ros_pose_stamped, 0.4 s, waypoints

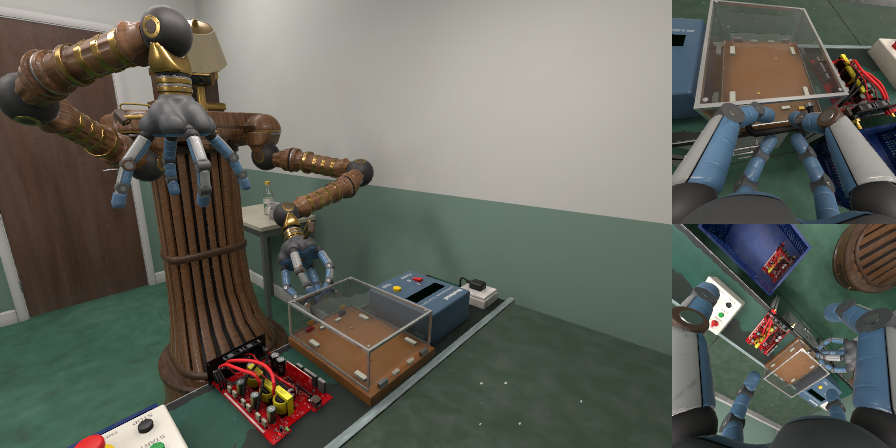R 742 -330 393, 0 0 -100, 0 100 0, 195, tips 0 -118 176, 85 0 179, 0 122 173, -70 0 179. L 769 -49 87, 76 -24 -60, 30 -69 66, 32, tips 0 22 180, 31 0 179, 0 -29 179, -29 0 179. Camera 1422 -555 500, -72 65 -26, 67 74 -2
right_pose: {position: {x: 0.7420, y: -0.3302, z: 0.3927}, orientation: {x: -0.001, y: -1.000, z: -0.001, w: 0.001}}
right_gripper: {position: 0.1954}
right_thumb: {thumb_x: 0.0000, thumb_y: -0.1180, thumb_z: 0.1756}
right_index: {index_x: 0.0846, index_y: 0.0000, index_z: 0.1789}
right_middle: {middle_x: 0.0000, middle_y: 0.1218, middle_z: 0.1729}
right_ring: {ring_x: -0.0701, ring_y: 0.0000, ring_z: 0.1789}
left_pose: {position: {x: 0.7692, y: -0.0487, z: 0.0874}, orientation: {x: 0.845, y: 0.292, z: 0.360, w: 0.267}}
left_gripper: {position: 0.0319}
left_thumb: {thumb_x: 0.0000, thumb_y: 0.0225, thumb_z: 0.1795}
left_index: {index_x: 0.0307, index_y: -0.0002, index_z: 0.1787}
left_middle: {middle_x: -0.0002, middle_y: -0.0290, middle_z: 0.1787}
left_ring: {ring_x: -0.0286, ring_y: -0.0002, ring_z: 0.1787}

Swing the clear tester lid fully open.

right_pose: {position: {x: 0.7418, y: -0.3299, z: 0.3929}, orientation: {x: 0.000, y: -1.000, z: 0.000, w: 0.001}}
right_thumb: {thumb_x: 0.0000, thumb_y: -0.1207, thumb_z: 0.1746}
right_index: {index_x: 0.0844, index_y: 0.0000, index_z: 0.1788}
right_middle: {middle_x: 0.0000, middle_y: 0.1224, middle_z: 0.1725}
right_ring: {ring_x: -0.0700, ring_y: 0.0000, ring_z: 0.1788}
left_pose: {position: {x: 0.7766, y: -0.0506, z: 0.0838}, orientation: {x: 0.845, y: 0.292, z: 0.360, w: 0.267}}
left_gripper: {position: 0.0016}
left_thumb: {thumb_x: 0.0000, thumb_y: 0.0122, thumb_z: 0.1722}
left_index: {index_x: 0.0084, index_y: -0.0002, index_z: 0.1697}
left_middle: {middle_x: -0.0002, middle_y: -0.0078, middle_z: 0.1696}
left_ring: {ring_x: -0.0075, ring_y: -0.0002, ring_z: 0.1696}
